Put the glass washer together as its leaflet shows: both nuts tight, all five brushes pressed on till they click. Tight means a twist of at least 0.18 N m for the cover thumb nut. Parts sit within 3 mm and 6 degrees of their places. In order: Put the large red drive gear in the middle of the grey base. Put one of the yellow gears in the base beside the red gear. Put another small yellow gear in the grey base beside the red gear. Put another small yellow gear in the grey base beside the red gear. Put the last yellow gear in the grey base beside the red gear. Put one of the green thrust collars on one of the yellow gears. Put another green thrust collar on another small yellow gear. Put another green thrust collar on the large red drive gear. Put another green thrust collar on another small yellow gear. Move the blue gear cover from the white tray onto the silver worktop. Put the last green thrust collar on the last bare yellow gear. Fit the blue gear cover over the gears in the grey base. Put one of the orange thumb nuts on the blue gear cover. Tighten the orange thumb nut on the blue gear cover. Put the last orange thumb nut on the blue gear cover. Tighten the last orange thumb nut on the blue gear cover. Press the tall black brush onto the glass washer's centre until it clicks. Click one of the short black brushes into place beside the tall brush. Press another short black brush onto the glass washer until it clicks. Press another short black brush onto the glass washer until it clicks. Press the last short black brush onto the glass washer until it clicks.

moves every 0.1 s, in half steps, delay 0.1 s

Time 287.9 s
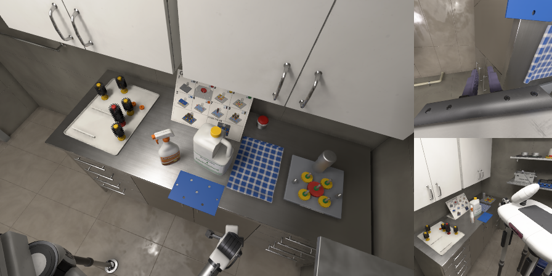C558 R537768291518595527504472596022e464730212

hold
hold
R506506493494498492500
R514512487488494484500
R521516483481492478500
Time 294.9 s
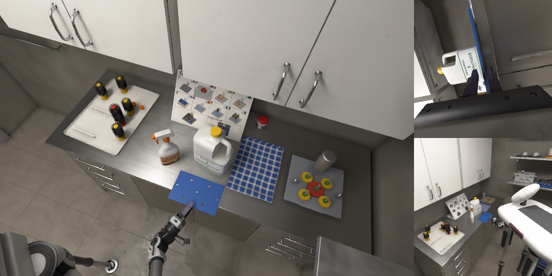C558 R492782329558503581499600497022e459732205

hold
hold
R500500500500500500478
hold
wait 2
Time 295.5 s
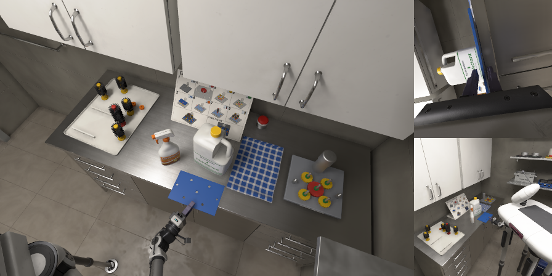C558 R493782330558503581499600497022e460732206

hold
hold
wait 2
R502474499
R508450494e500458494
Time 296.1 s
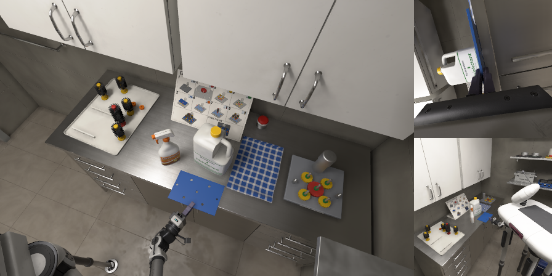C558 R493782330558503581499600497005e460732206

R527438478504502499500e491450479
R548444462509502496500
R568452442510504494500
R575454432508504494500e463478454
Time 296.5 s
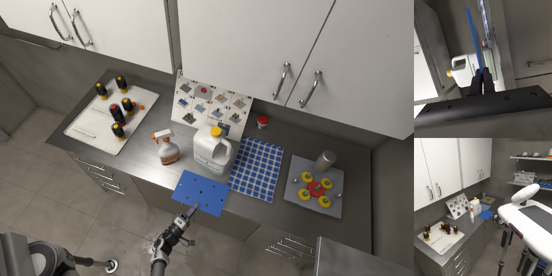C558 R498772326559501581499600499005e458724202

R576458422505504495500e461474454
R573458419505504495500e462472458
R570464414503506497500
R567464411501508498500
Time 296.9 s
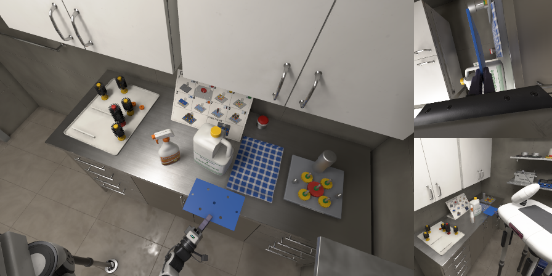C558 R515762309561496579503600503005e450718192

R562468405498508499500
R558466404498508499500e461462470
R555470401498508501500e465454478
R551472400496510501500
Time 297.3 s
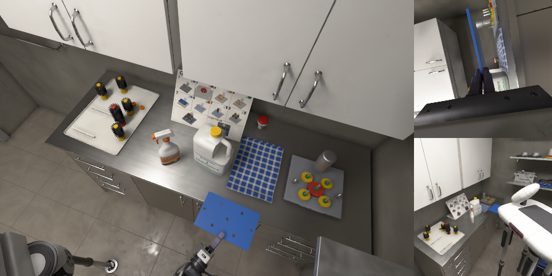C558 R526757293565497576503600501005e442712185

R548470397495512503500
R544472396495512503500
R540472395493514502500
R535476398493514504500
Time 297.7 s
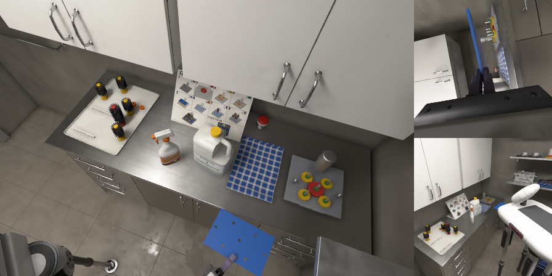C558 R537750269571502570501600497005e435703182

R525478418495512503500e472472490
R517484440498508501500e477494487
R509492469e486506490
R504498487500502500500e491508493
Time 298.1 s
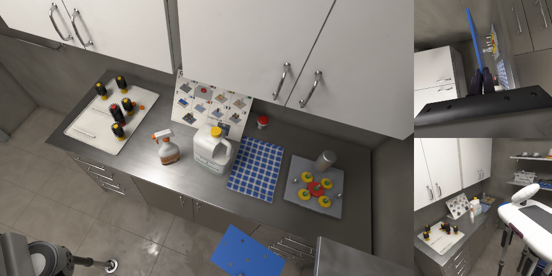C558 R542747254576506565498600493005e429697179

Re497504497
R499498502
hold
B504500501
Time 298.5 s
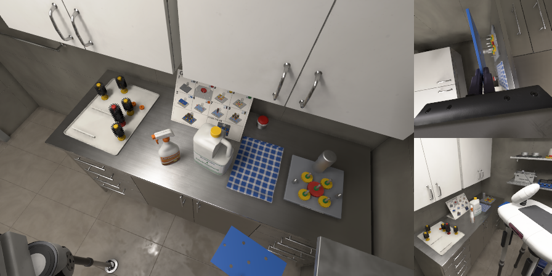C558 R542747253576507564498600492005e428697179

B514501505
B529503511
B544505516
B555506520
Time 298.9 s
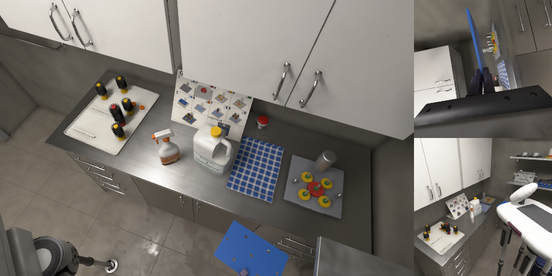C558 R547746262575506566498600493005e433697183

B561507522
B563507523
B561507523
B554506520
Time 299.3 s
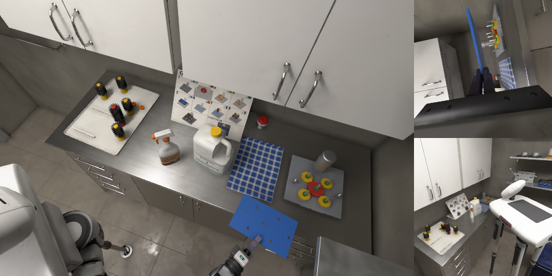C558 R563747292571507570498600492005e452698205

B543505516
B528503511
B513501506
B506496503
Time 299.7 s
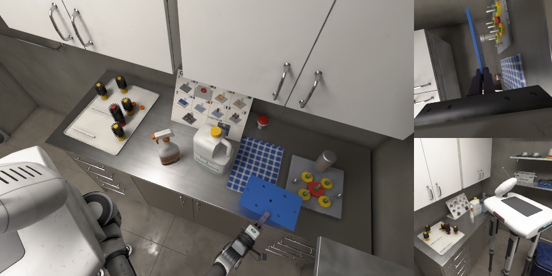C558 R572747312568507573499600492005e467698223

B510489505
B521480510
B531472514
B538465517
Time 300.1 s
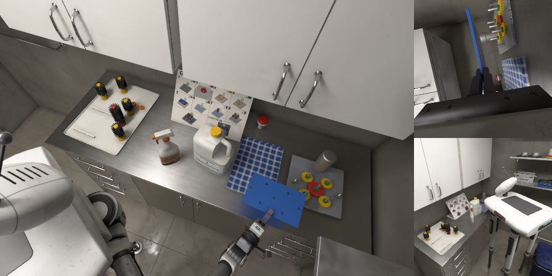C558 R576746314567506574499600492005e473697225

B542462519
R501498498 B543461520
B542462520
B539464518
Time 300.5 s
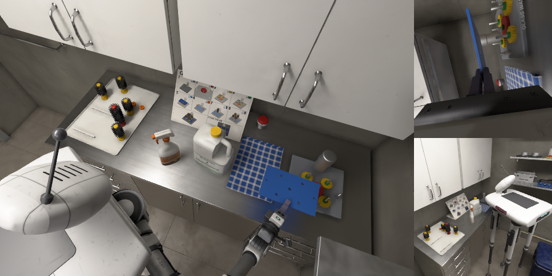C558 R597747326562507578499600492005e497697230

B533469516
B526476512
B517485508
hold
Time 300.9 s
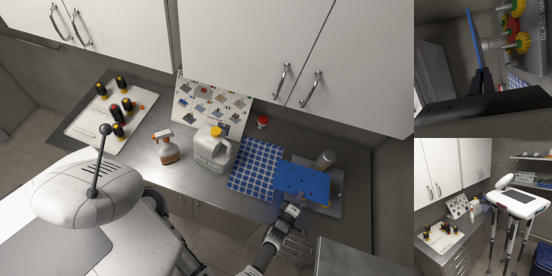C558 R611747334559507580500600492005e517697236

hold
hold
hold
hold
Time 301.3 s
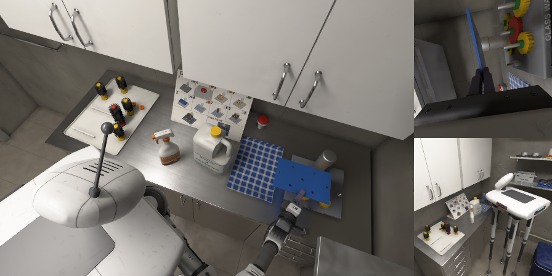C558 R612746336559506581500600492005e519697236

hold
hold
R518498501
R541500501
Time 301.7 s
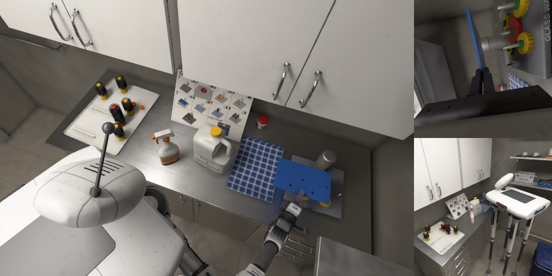C558 R612747336559507581500600492005e519697236

R566500502502500501500
R579498501501500502500
R584496503
R582496502502500501500
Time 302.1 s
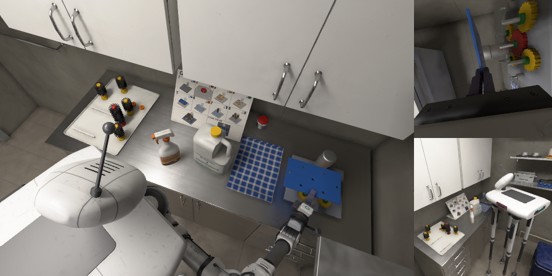C558 R626746336558507581499600493005e526698243

R566498502502500501500
R546500500
R523498500
R508498500502500501500
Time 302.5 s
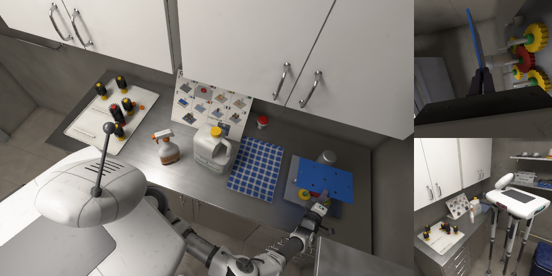C558 R638746337558507581499600493005e533699252

R501498498
hold
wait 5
R499498498
hold
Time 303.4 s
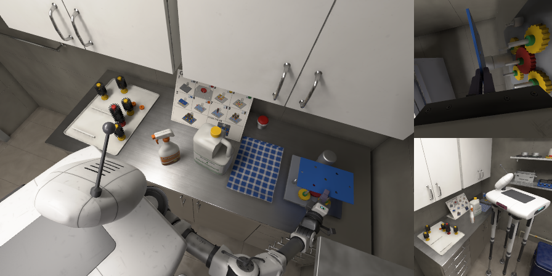C558 R638746337558507581498600493005e534699253

hold
hold
R501520498
R501542498
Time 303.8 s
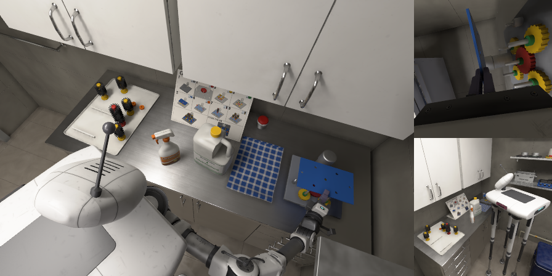C558 R638746336558507581498600493005e533699253

R501560496502502501500
R501558498
R501546498
R500532500500502500500
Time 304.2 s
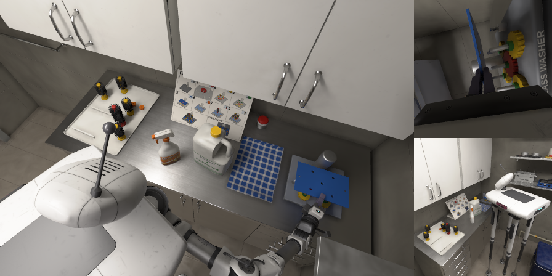C558 R639757336559507581498600494005e535706253

R500522500
R500518500
R501516498
R501516498
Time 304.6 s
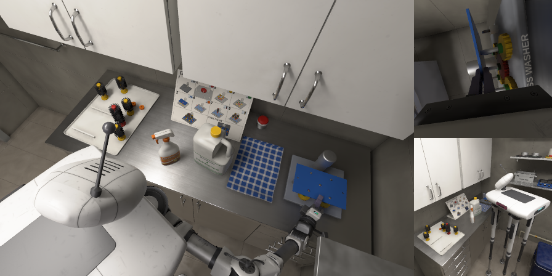C558 R639762336559507580498600493005e536710253

R501516498
R500516500
R498518499
R498520499
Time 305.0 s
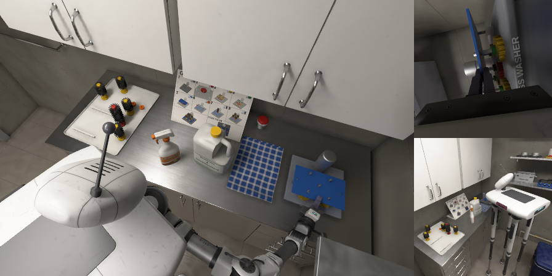C558 R639766336559507580498600493005e536712254

R501520498
R501516498
R501508498
R500502500
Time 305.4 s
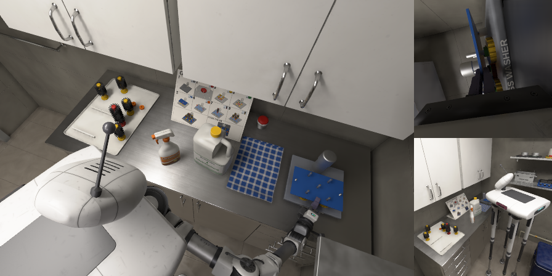C558 R639770336559507580498600493005e537715254

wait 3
R498500499501500498530
hold
hold
R501500498
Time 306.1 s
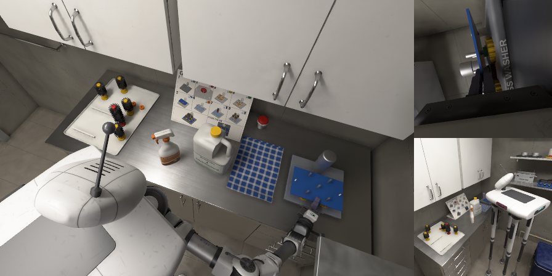C558 R639770336559507580498600493005e537715254

hold
hold
R495500495
R488500484
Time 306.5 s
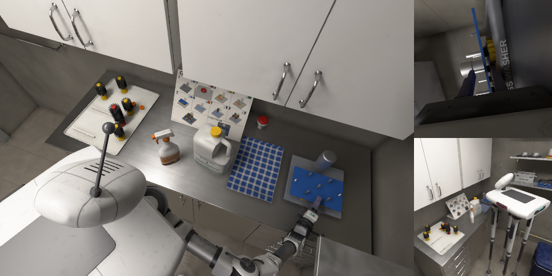C558 R639770336559507580498600493035e537716254

R482500474
R481500472
R485500481
R493500490
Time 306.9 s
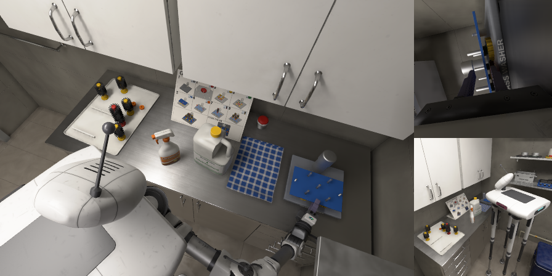C558 R636770332559507580498600493035e535715251

hold
hold
R499472502502500501506
R501444502504502501500
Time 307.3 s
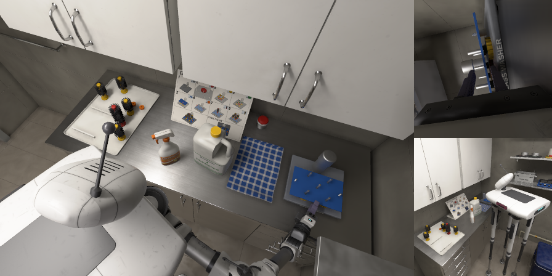C558 R635769330559507580498600493035e534714250

R507426506513504504500
R511426511524506505500
R516422517531510507500
R515420519535512508500
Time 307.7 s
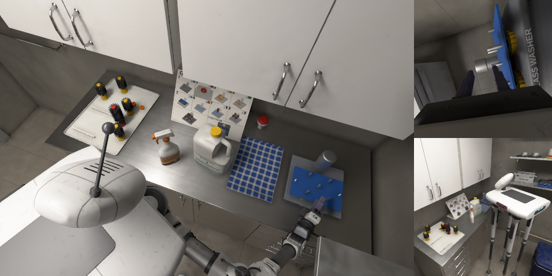C558 R636755332562499579496600505041e532709248

R514418516537512508500
R515422513537510508500
R516424509537510508500
R514426508537512508500
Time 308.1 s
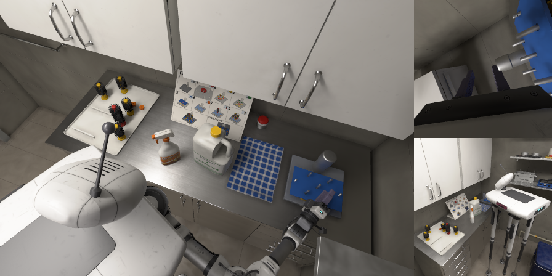C558 R639739336568484571490595530041e531712246

R513430506537512510500
R512432503536510512500
R510436501538510513500
R508438500538510513500e501502502
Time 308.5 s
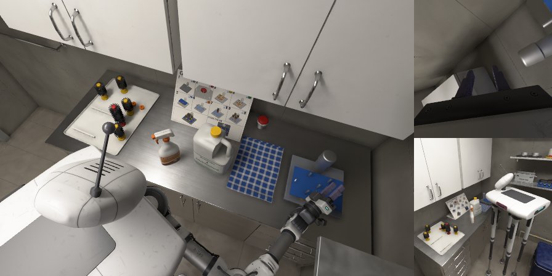C558 R642725337575473561486583554041e531716245

R509442498536510514500
R507444498536508514500
R505452497535508516500
R504456499534508518500e504484507
